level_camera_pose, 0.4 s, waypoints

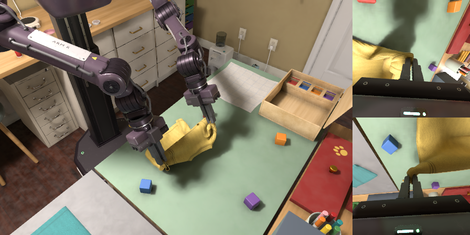R -51 625 434, 36 88 -33, 68 0 74, 6. L 116 635 607, 38 86 -34, 75 -50 -44, 4. Base. Camera 759, -1 72 70, 100 1 0
R487656358536588467568500574006 L529659402538586466575450456004 B500500500

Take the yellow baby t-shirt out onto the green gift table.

R492667354540584463568500574006 L534668397539585465574449457001
